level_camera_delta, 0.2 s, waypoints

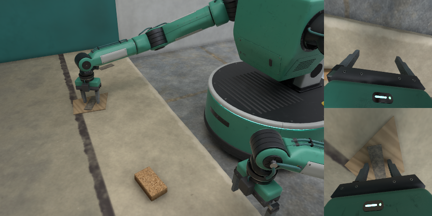R -353 679 1035, 0 100 0, 100 0 -9, 56. L 241 603 403, 0 100 0, 41 0 -91, 110. Camera 696, 0 57 82, 100 0 0

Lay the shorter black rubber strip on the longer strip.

R500491501500500500500 L500500500500500500500
